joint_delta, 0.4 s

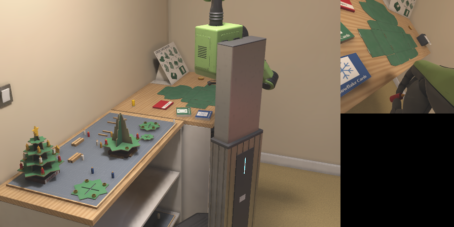R joints -22 39 120 -83 55, 329 -394 118, -18 -15 -97, 77 -63 -4, 2, tips 17 34 107, 19 56 108, 7 45 64, -10 42 58. Torso joints 841. Base. Camera -1141 1316 949, 70 -61 -38, -66 -75 -1

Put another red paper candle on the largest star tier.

R501498500499498498t500502499i501496498r500499501 B500500644
